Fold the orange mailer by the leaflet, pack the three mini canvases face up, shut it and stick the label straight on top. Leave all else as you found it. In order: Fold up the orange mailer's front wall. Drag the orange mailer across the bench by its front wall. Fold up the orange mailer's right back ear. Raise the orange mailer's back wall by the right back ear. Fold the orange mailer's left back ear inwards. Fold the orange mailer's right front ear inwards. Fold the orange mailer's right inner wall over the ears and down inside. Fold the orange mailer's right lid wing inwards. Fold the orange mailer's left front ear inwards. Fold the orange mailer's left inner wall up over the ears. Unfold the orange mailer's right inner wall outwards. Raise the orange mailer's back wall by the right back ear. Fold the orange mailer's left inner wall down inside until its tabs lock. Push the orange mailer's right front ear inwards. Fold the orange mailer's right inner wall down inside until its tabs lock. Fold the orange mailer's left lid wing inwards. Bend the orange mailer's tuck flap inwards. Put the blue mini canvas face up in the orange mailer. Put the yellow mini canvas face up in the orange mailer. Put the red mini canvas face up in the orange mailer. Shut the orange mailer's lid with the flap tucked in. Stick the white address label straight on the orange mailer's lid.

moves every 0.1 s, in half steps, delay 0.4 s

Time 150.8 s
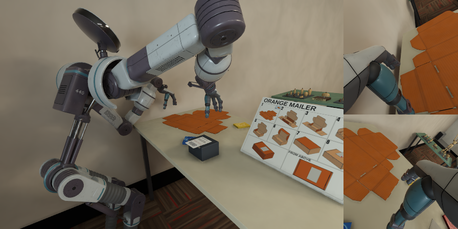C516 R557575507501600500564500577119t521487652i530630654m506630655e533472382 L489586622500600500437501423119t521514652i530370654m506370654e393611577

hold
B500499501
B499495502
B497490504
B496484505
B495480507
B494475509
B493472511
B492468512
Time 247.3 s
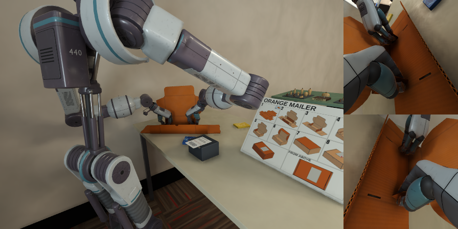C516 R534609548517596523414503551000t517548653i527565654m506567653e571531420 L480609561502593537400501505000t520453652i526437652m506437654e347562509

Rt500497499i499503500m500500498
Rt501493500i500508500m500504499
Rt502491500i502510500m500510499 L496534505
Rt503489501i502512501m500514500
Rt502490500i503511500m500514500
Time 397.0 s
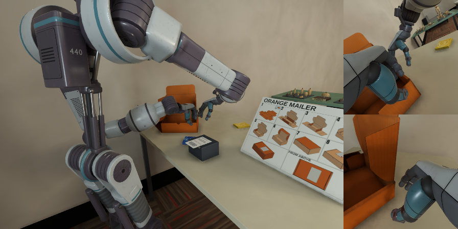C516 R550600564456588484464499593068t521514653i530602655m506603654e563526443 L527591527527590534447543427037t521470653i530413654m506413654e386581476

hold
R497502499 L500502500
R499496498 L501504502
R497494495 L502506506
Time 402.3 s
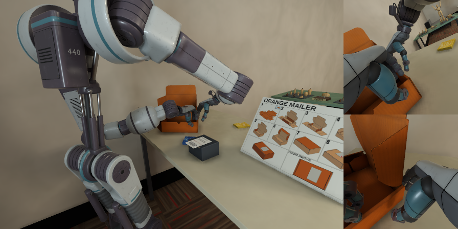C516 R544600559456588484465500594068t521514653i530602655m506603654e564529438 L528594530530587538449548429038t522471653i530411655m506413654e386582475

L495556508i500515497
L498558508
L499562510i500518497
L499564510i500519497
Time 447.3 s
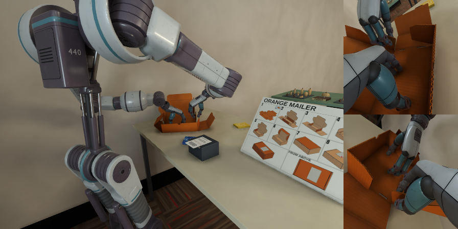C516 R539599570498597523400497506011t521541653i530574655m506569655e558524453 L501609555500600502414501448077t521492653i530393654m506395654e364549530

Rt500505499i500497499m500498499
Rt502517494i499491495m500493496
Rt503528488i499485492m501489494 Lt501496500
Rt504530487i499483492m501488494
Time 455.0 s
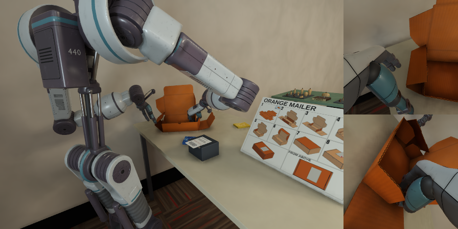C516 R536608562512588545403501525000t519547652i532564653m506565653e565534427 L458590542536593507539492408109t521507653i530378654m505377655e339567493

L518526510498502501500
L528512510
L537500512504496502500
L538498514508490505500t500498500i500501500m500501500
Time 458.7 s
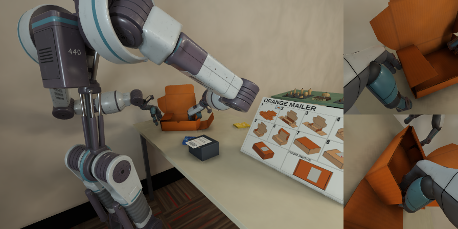C516 R536608562513588546403501525000t520547652i532564653m506564653e565534426 L467597557533594495481501402087t521495653i530388654m506388654e330550513

L508504512t499512500i500494500m500501500
L505502511498496501500t499515502i500493501m500502501
L505504511t499516502i500490501m500498501
L504502514498496501500t500503500i500497500m500502500
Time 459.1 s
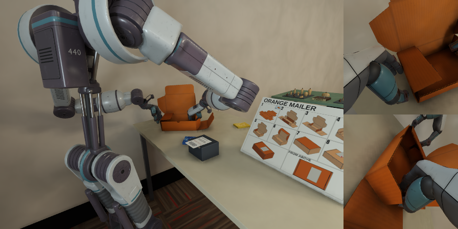C516 R536608562513588546403501525000t520547652i532564653m506564653e565534426 L467597560532594494480500402047t522470652i530407654m506398654e330549514

L507504514m500501500
L506502513500496500500t500497500i500501500
L507504510498492501500t500498500i500501500
L508502509497486499500t500493500i500504500m500501500
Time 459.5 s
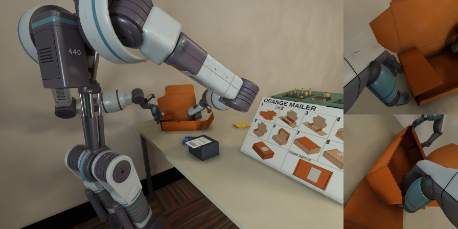C516 R536608562513588546403501525000t520547652i532564653m506564653e565534426 L468597562532594494483499402061t521483653i529401655m506401654e332549515

L509502511497484499500t501483498i500510499m500505499
L508502509501484502500t502472494i500518497m500509498
L506500506512484504500t502473494i500518497m500511498e522516493
L503496501524484508500t501485496i500511498m500508499
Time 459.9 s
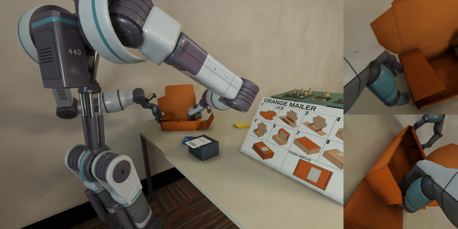C516 R536608562513588546403501525000t520547652i532564653m506564653e565534426 L469597564533594494487498401059t521480653i529402655m506402654e334550515

L502492496533482510500t500501501i500501500m500503500
L503494493534484511500t499515504i500493502m500499501
L504496495537492512500t498523505i501488503m500495502
L508494497539502513500t499517504i501493502m500499502
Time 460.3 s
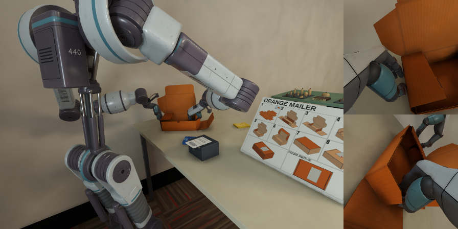C516 R536608562513588546403501525000t520547652i532564653m506564653e565534426 L469596565532595502499503400017t523453648i529420652m506412652e338554513

L511494498542506513500t500515502i500495501m500497501
L512496497542510513500t501509501i500499500m500501500e502500499
L512502500534522509500t502508501e478482510
L511504502525536505500t502502501i500502500m500502500e453464519
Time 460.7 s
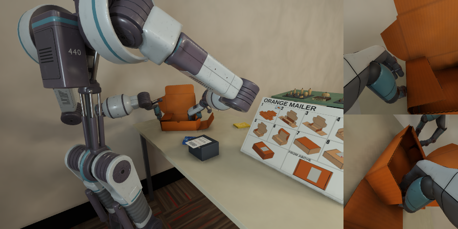C516 R536608562513588546403501525000t520547652i532564653m506564653e565534426 L469593565524593528506528404035t521467652i530412654m506411654e342559509

L509508503520544501500t503496500m500501500e440454522
L508506505519546500500t503489499i500504500m500501500e439448523
L509506506517546501500t503483497i500508498m500503499
L510504508516546502500t503484497i500508498m500504499
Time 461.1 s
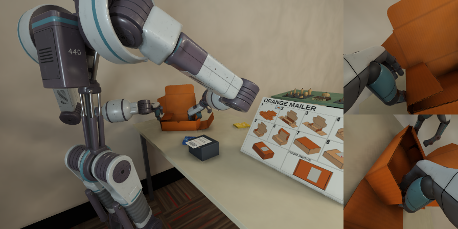C516 R536608562513588546403501525000t520547652i532564653m506564653e565534426 L471591565523584549493552415045t519476653i530410655m506411654e342558510

L510504508511548502500t502502500i500498500m500501500
L509502511505550504500t503507502m500499501
L510502512502550506500t504508502m500498501e469434540
L509504511500550507500t504505501i500497500
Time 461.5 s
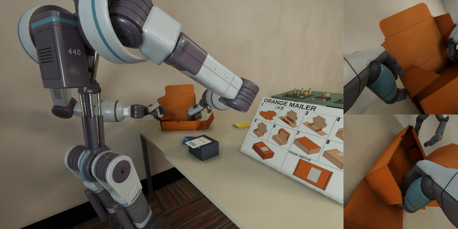C516 R536608562513588546403501525000t520547652i532564653m506564653e565534426 L473591565537578551466562429032t519467652i530417654m506413654e330549514

L511506510500552507500t504502500i500499500m500499500
L511506510500552507500t504501500i500499500m500499500
L511502510500550507500
L509502511500546507500t503498500
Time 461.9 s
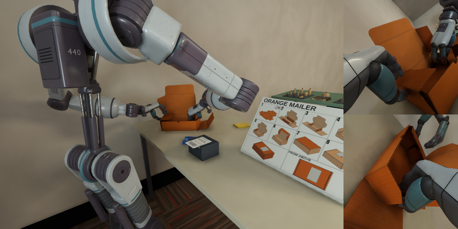C516 R536608562513588546403501525000t520547652i532564653m506564653e565534426 L475591566549577540442563448040t520473653i530413654m506413654e322537521

L508504509499530506500t502497500
Lt501496500
L505504504498504501500t500495500
Lt499494500
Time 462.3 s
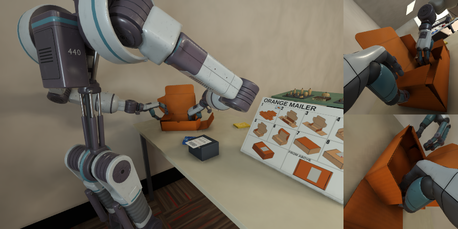C516 R536608562513588546403501525000t520547652i532564653m506564653e565534426 L476591566556580523425560473044t523476654i530412654m506412654e320528527

Lt499494500
Lt499493499
Lt499493499
Lt499493499e500514488
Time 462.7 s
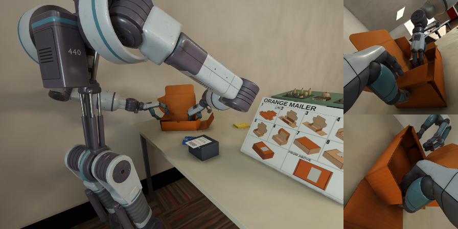C516 R536608562513588546403501525000t520547652i532564653m506564653e565534426 L477591566556581517421558481044t523476654i530412654m506412654e321525530

Lt499493499
Lt499492499e500518486
hold
hold
Le501514490
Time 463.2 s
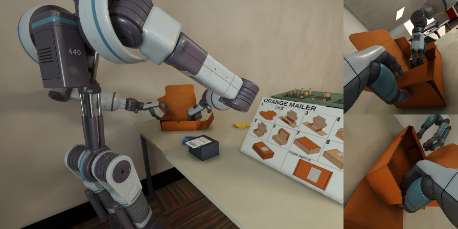C516 R536608562513588546403501525000t520547652i532564653m506564653e565534426 L476591566556581517421558480042t522474654i530412654m506412654e321525530

Lt499492498
hold
Le501514490
hold
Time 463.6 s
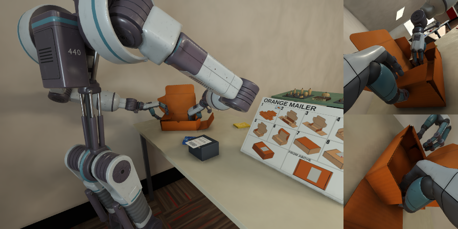C516 R536608562513588546403501525000t520547652i532564653m506564653e565534426 L476591566556581517421558481041t522473654i530412654m506412654e321527528

L505504504
Le502512489
hold
Le501516487
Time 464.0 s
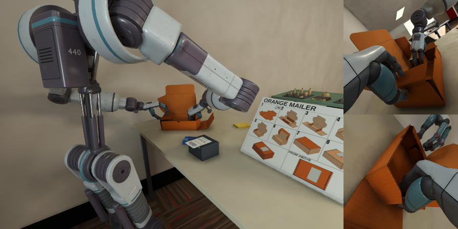C516 R536608562513588546403501525000t520547652i532564653m506564653e565534426 L476591566556581517421558480039t521472653i530412654m506412654e321529527

Lt501495500
Le501516487
hold
Le502518484
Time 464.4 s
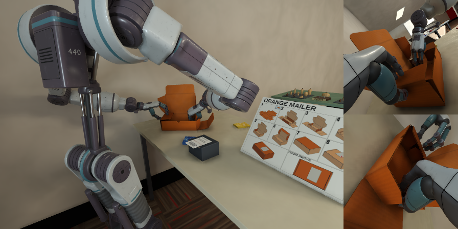C516 R536608562513588546403501525000t520547652i532564653m506564653e565534426 L476591566556581517421558480039t521471653i530412654m506412654e321530525

L507504503e502522482
Le503526479
Le504528476
Le505534468
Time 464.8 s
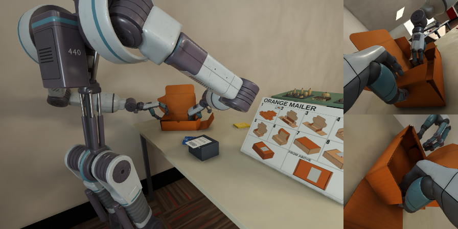C516 R536608562513588546403501525000t520547652i532564653m506564653e565534426 L476591566556581517421558480040t521472653i530412654m506412654e320533523

Le507544460
Lt502495499e511552452
Le511540462
hold
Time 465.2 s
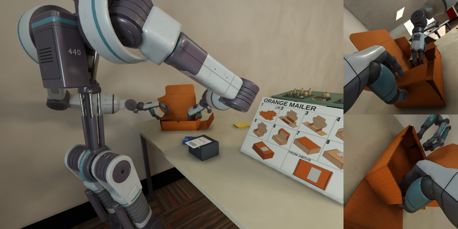C516 R536608562513588546403501525000t520547652i532564653m506564653e565534426 L476591566556581517421558480040t520472653i530412654m506412654e321537520

Le505508492
Lt502494499
hold
L507502503498504501500t502496499i500498500m500498500e504496507
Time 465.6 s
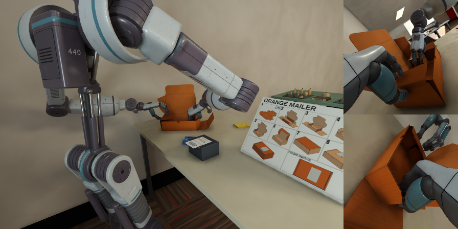C516 R536608562513588546403501525000t520547652i532564653m506564653e565534426 L476591566556581517421558480040t521472653i530412654m506412654e322545512

L510504505497514509500e512486526
L513504506498526518500t503498500i500497501m500498500e524478544
L516502506498534523500m500498500e533476550
L515502505498536523500t502499500i500498500m500498500e540480550
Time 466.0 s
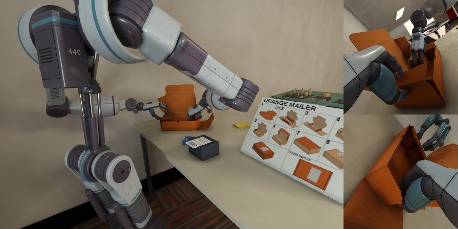C516 R536608562513588546403501525000t520547652i532564653m506564653e565534426 L476592566556581517421558481040t521472653i530412654m506412654e322546511

L517504503498536523500m500498500e546482549
L515504505496532524500t500498500i500499500
L515506505497524528500t499498499
L515510505500514533500i500499500m500499500
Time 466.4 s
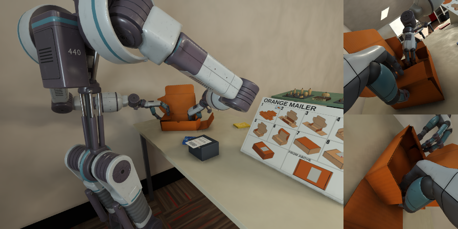C516 R536608562513588546403501525000t520547652i532564653m506564653e565534426 L478592566547588507412548496045t523475653i530409655m506409655e326542519

L515514505504508536500t498498499
L512514504505506533500i500501500
L508516505503504522500t498496500i500504500m500501500
L505522504t499491499i500507499m500503500
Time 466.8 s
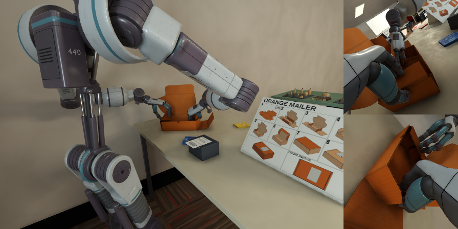C516 R536608562513588546403501525000t520547652i532564653m506564653e565534426 L479593566532595499406532513048t524476653i530408655m506408654e335538528

L502528503t500485498i500510498m500505499
L502532503499502503500t501484497i500510498m500505499
R499542496 L507534503500502507500t501487498m500504499
L510538501502500511500t500490499m500503500
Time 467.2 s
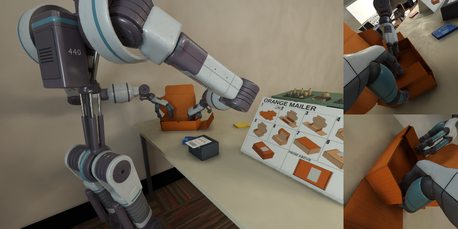C516 R536608562513588546403501525000t519547652i532564653m506564653e565534426 L480595566514599501402514517047t522476653i530409655m506408654e342535535

L511540502503500512500t500494499i500501500m500501500
L508542502502500513500i500498501
R499540496 L508538502500500512500t500497500i500497501m500499501
L507530503502500511500t501494499i500501500
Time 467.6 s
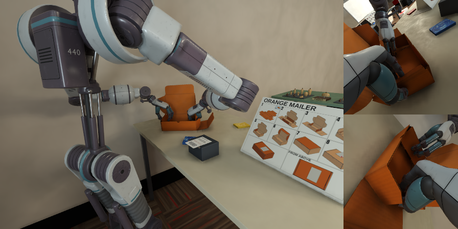C516 R536608562513588546403501525000t519547652i532564653m506563653e565534426 L480600567511599501402510517033t522469652i530418653m506413653e344536535

L502522503t502484496i500508498m500503499
L499514503t502483496i500509498
L499512503t501481496i499510498m500506499
L501512502t501483496i499510498m500505499
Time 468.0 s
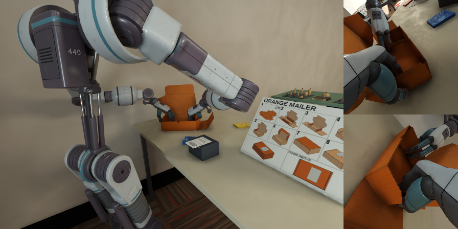C516 R536608562513588546403501525000t519547652i532564653m506564653e565534426 L480606567503600503401502517034t521469652i530416654m506413654e349537536

L501512502t502483496i500510498m500505500
L503512501498500501500t502483495i500510497m500504499
L503510501t502482495i500511496m500504499
L503510501t502481495i500512496m500504499
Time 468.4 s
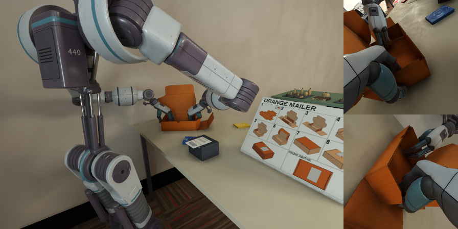C516 R536608562513588546403501525000t519547652i532564653m506564653e565534426 L479608567501600504401500517023t522463651i530421653m506418653e349537536

L501508502t502481495i500513496m500504499
L501506502t502480494i500514496m500505499
L503506501t502480494i499515496m500506499
L503506501t502479493i499516495m501507498
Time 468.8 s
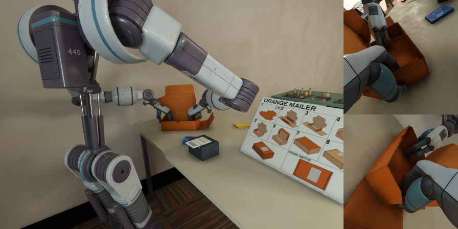C516 R536608562513588546403501525000t519547652i532564653m506564653e565534426 L478608567500600504401499517016t522459650i530423653m506422652e349537536

L501504502t503478493i499517494m501507498
L501504502t503477492i500518493m501508497
L501504502t503477492i500519493m500509497
hold
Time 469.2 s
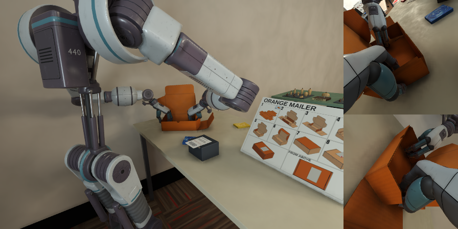C516 R536608562513588546403501525000t519547652i532564653m506564653e565534426 L477608567500600503401499517011t522456651i530425653m506424653e348537536

L503504501
hold
L503504501
hold
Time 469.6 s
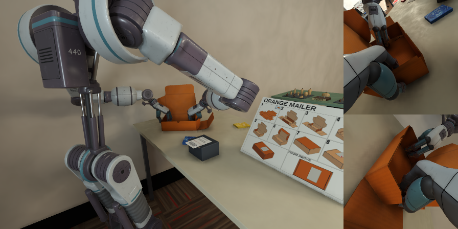C516 R536608562513588546403501525000t519547652i532564653m506564653e565534426 L477608567500600503401499517006t522453650i531427653m506426653e347537536

hold
Lm500508496
hold
hold
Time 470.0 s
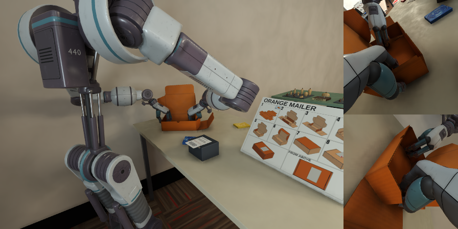C516 R536608562513588546403501525000t519547652i532564653m506564653e565534426 L476608567500600503401499517005t522452650i531427653m506427653e347537536

R499536496t504521492i497488495m500493497
R499532496t501506498i499497499m500498499
R499530496t500499500i501500500m500501500
R499526496i501501500 Lt503481493
R501516497498500501500t502500500m500501500
Ri500502500m500501500
R499514496t502498500i501504500m500504500
R497510495t503494500i500511501m500510500 Lt502482493m501509495
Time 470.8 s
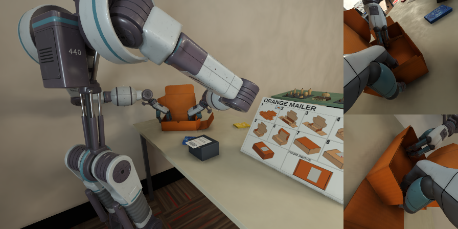C516 R536609562513588545403501525000t517545652i532565653m506564653e565535426 L476608567500600503401499517004t522452650i531428653m505427653e347537536

R495498492t504489500i500517501m500514501 L501506497
R492482488t504485500i499521501m500515501 Lt503480493i498519493m501511495
R487464484t503486501i498513501m500511501
R484452479t500495501i498504501
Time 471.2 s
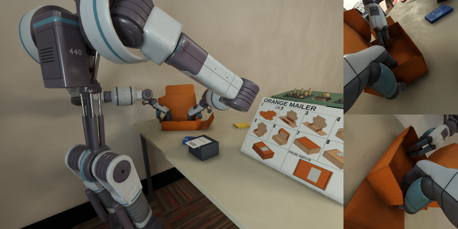C516 R536609562513589544403502525003t518543652i532566653m506566653e565534427 L477608568500600503401499517004t522452650i531428653m505427653e347536536

R480450477t499501500m500503500e522476479
R479452475t499504500e522476479
R477454477499506506500e518480476
R476456475499514510500
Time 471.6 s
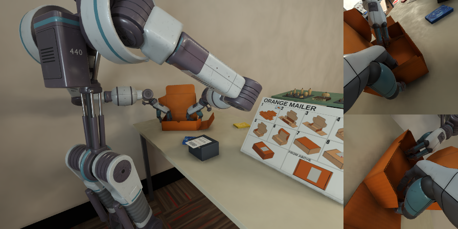C516 R535604560513589545403501525036t522528653i532587654m506583654e567533424 L477607568500600503401500517004t522451651i529428654m506427653e347536536

R470458472497522514500
R463464472498528518500
R454476470499532520500
R448488472499534520500
